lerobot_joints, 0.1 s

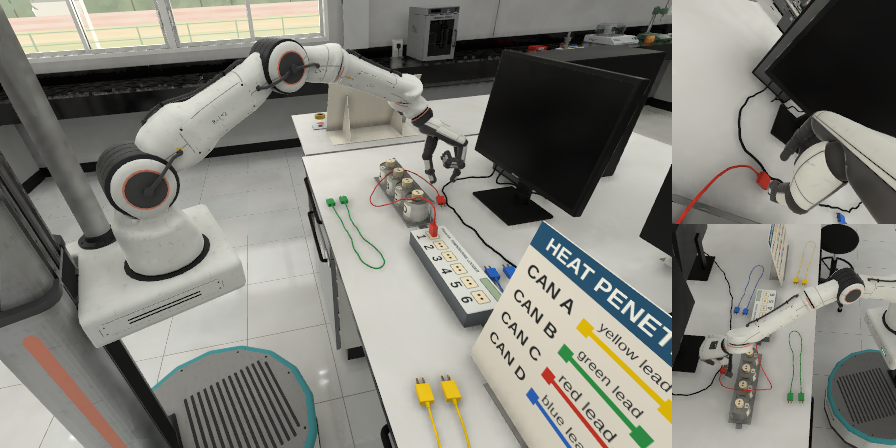R joints -6 59 54 -56 56 39, 873 -18 86, -11 -19 -97, 88 -48 0, 24, tips 21 35 176, 22 98 178, 9 62 105, -14 57 94, -30 56 85. Torso joints 533. Camera 75 -687 590, 42 71 -56, 85 -53 -4
{"j1.pos": -6.1, "j2.pos": 58.9, "j3.pos": 54.3, "j4.pos": -55.9, "j5.pos": 56.2, "j6.pos": 38.6, "grip.pos": 18, "thumb_x.pos": 21.4, "thumb_y.pos": 34.5, "thumb_z.pos": 176.4, "index_x.pos": 21.6, "index_y.pos": 97.8, "index_z.pos": 178.2, "middle_x.pos": 9.2, "middle_y.pos": 61.6, "middle_z.pos": 105.2, "ring_x.pos": -14.3, "ring_y.pos": 57.0, "ring_z.pos": 93.6, "little_x.pos": -30.4, "little_y.pos": 55.6, "little_z.pos": 84.6, "t1.pos": 533.3}

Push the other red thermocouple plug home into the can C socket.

{"j1.pos": -6.0, "j2.pos": 58.1, "j3.pos": 58.4, "j4.pos": -57.9, "j5.pos": 53.5, "j6.pos": 41.0, "grip.pos": 17, "thumb_x.pos": 21.5, "thumb_y.pos": 34.9, "thumb_z.pos": 176.1, "index_x.pos": 21.0, "index_y.pos": 98.2, "index_z.pos": 178.4, "middle_x.pos": 9.1, "middle_y.pos": 61.5, "middle_z.pos": 105.1, "ring_x.pos": -14.4, "ring_y.pos": 57.0, "ring_z.pos": 93.7, "little_x.pos": -29.7, "little_y.pos": 55.7, "little_z.pos": 85.2, "t1.pos": 533.2}
